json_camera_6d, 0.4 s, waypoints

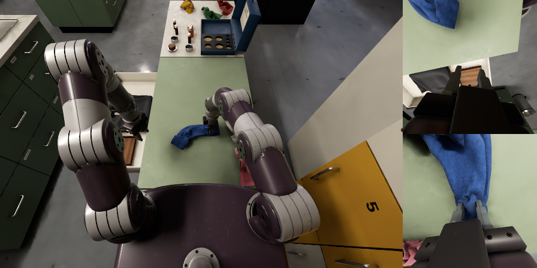R 55 -27 1021, 0 49 87, -14 -86 49, 30. L -272 0 830, 0 49 87, -41 80 -45, 40. Base. Head 0 60. Camera 1024, 0 -50 -87
{"right": {"position": [0.055, -0.027, 1.021], "rotation": [-0.990, 0.127, -0.069, -0.144, -0.860, 0.489], "gripper": 0.030}, "left": {"position": [-0.272, 0.000, 0.830], "rotation": [0.913, 0.354, -0.202, -0.408, 0.797, -0.445], "gripper": 0.040}, "base": [0.000, 0.000, 0.000], "head": [0.000, 1.049]}

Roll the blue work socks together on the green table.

{"right": {"position": [0.055, -0.032, 1.013], "rotation": [-0.989, 0.127, -0.069, -0.145, -0.860, 0.489], "gripper": 0.050}, "left": {"position": [-0.272, 0.000, 0.830], "rotation": [0.913, 0.354, -0.202, -0.408, 0.797, -0.446], "gripper": 0.040}, "base": [0.000, 0.000, 0.000], "head": [0.000, 1.049]}
